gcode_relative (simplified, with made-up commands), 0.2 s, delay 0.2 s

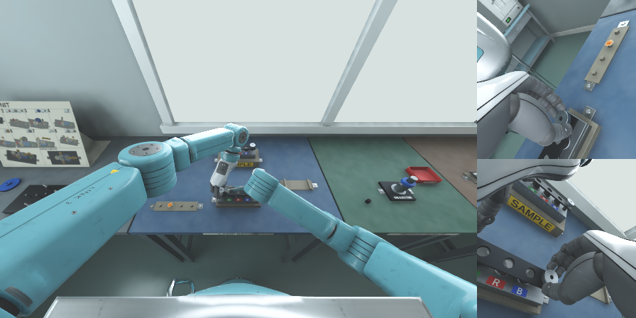R 441 -65 75, 1 1 -100, 97 -24 1, 18, tips 14 30 124, 24 63 125, 6 62 125. L 440 67 75, 0 0 -100, 91 -41 0, 18, tips 16 -29 124, 24 -62 126, 7 -62 125. Base. Head 0 48. Camera 118 1 606, 67 0 -74, 0 -100 0

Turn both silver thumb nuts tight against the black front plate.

T1 G91 G1 X0.0 Y0.0 Z0.0 A-0.1 B0.1 C0.2 S2.5
T1 M100 (thumb) -0.4 -3.6 1.0
T1 M100 (middle) 0.1 1.2 0.5
T2 G91 G1 X0.0 Y0.0 Z0.0 A0.0 B0.0 C0.0 S3.4
T2 M100 (thumb) -0.1 2.5 0.5
T2 M100 (index) 0.5 -1.5 0.5
T2 M100 (middle) 0.0 -1.0 0.4
